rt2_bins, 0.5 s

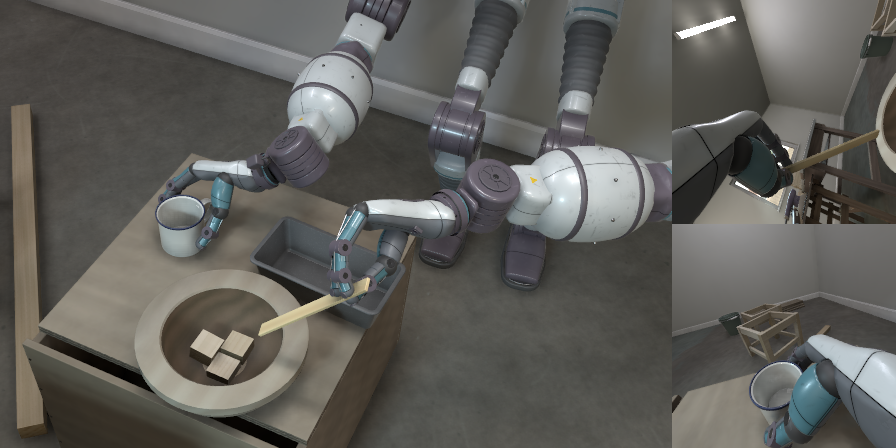R 530 -525 396, 61 -34 -71, -48 -88 0, 92, tips 21 3 153, 30 115 154, 6 115 154. L 779 -150 647, 91 -15 -38, -12 79 -61, 0, tips 22 -47 153, 30 -67 154, 5 -66 154. Camera 1464 14 1483, -68 -18 -71, -31 95 5

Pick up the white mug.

0 131 126 125 128 128 128 76 128 131 128 128 124 128 128 125 128 128 128 128 128 128 128 255 128 128 128 128 128 128 128 128 128
